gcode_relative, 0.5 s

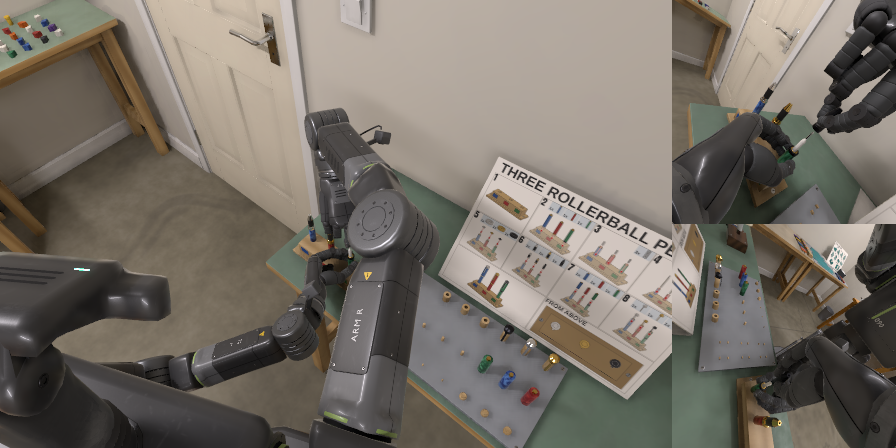R 515 -104 151, 0 0 -100, -88 -48 0, 5, tips 15 36 124, 24 55 125, 6 56 125, -10 42 56, -22 42 51. L 512 -100 60, 73 -61 -31, -65 -76 0, 10, tips 15 -33 124, 24 -57 125, 6 -58 126, -10 -43 56, -22 -42 51. Base. Camera 17 -259 868, 57 21 -79, 29 -96 -5

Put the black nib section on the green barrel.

T1 G91 G1 X-3.6 Y0.8 Z-6.3 A-2.9 B0.3 C-0.1 S0.0
T2 G91 G1 X0.0 Y0.0 Z0.0 A0.0 B0.0 C0.0 S0.0
